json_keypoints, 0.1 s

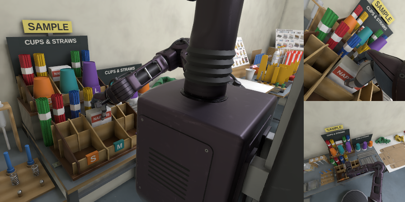R 526 -129 107, 32 -4 -95, 94 -10 32, 41, tips 13 7 104, 20 61 105, 6 62 105, -8 35 47, -18 35 42. Base. Camera -65 258 452, 59 -71 -39, -75 -66 5
{"arm": {"points": [486.8, -124.6, 220.0, 496.7, -125.7, 96.5, 554.4, -132.0, 116.5], "thumb": [12.6, 7.2, 104.4], "index": [20.2, 60.8, 105.2], "middle": [5.6, 61.6, 104.9], "ring": [-8.0, 35.3, 46.7], "little": [-18.4, 35.1, 42.5]}, "base": [0.0, 0.0, 0.000]}

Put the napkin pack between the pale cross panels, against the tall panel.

{"arm": {"points": [487.0, -124.3, 219.6, 503.6, -126.1, 98.5, 547.7, -130.9, 113.7], "thumb": [14.0, 12.2, 104.5], "index": [20.2, 57.9, 105.2], "middle": [5.6, 59.6, 104.9], "ring": [-9.0, 36.3, 46.7], "little": [-18.1, 35.1, 42.4]}, "base": [0.0, -0.1, 0.000]}
